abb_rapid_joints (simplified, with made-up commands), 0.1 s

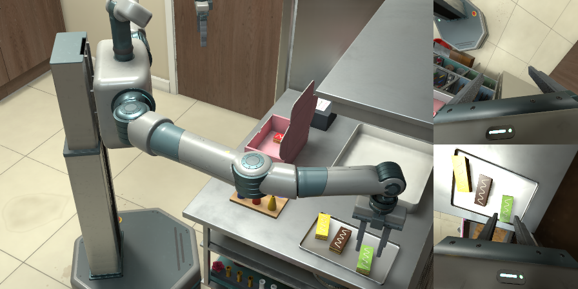R joints 94 48 -87 38 -94 96 -72, 703 -633 918, -1 -1 -100, 88 -48 0, 46. L joints 17 110 -2 126 115 -91 33, 359 483 1037, 0 0 -100, 0 100 0, 128. Torso joints 612. Base. Camera 149 -1517 2040, 11 78 -62, 99 -13 0
T_ROB_R: MoveAbsJ [93.6,48.3,-86.7,38.0,-93.9,95.9,-71.5], v10, fine, tool0;
T_ROB_R: g_MoveTo 45.7;
T_ROB_L: MoveAbsJ [17.3,109.8,-1.9,126.3,114.9,-91.3,33.2], v10, fine, tool0;
T_ROB_L: g_MoveTo 128.0;
Set_torso [611.8];
Set_base [0.0,0.0,0.0];

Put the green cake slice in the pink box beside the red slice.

T_ROB_R: MoveAbsJ [90.8,48.2,-86.4,39.6,-93.5,93.4,-69.9], v150, fine, tool0;
Set_base [0.0,0.1,0.0];
